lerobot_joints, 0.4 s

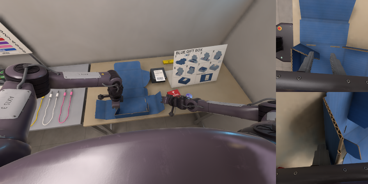R joints 31 61 -87 90 1 -2 107, 453 -223 25, 52 46 -72, 1 84 54, 0. L joints 77 18 -116 86 -67 -14 68, 427 104 78, 1 14 -99, 100 -3 1, 40. Torso joints 930. Base. Camera 119 -11 774, 49 -6 -87, -13 -99 0
{"right_j1.pos": 31.1, "right_j2.pos": 60.7, "right_j3.pos": -86.5, "right_j4.pos": 90.3, "right_j5.pos": 1.0, "right_j6.pos": -2.3, "right_j7.pos": 106.7, "right_grip.pos": 0, "left_j1.pos": 76.7, "left_j2.pos": 18.3, "left_j3.pos": -115.6, "left_j4.pos": 85.8, "left_j5.pos": -66.8, "left_j6.pos": -14.1, "left_j7.pos": 67.6, "left_grip.pos": 37, "t1.pos": 929.7, "forward.pos": 0.0, "left.pos": 0.0, "turn_left.pos": 0.0}

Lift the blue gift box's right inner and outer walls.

{"right_j1.pos": 31.5, "right_j2.pos": 64.0, "right_j3.pos": -84.6, "right_j4.pos": 95.9, "right_j5.pos": -0.4, "right_j6.pos": -1.3, "right_j7.pos": 109.1, "right_grip.pos": 36, "left_j1.pos": 76.0, "left_j2.pos": 18.3, "left_j3.pos": -116.3, "left_j4.pos": 85.5, "left_j5.pos": -65.4, "left_j6.pos": -15.5, "left_j7.pos": 67.7, "left_grip.pos": 36, "t1.pos": 928.9, "forward.pos": -0.1, "left.pos": -0.2, "turn_left.pos": 0.0}
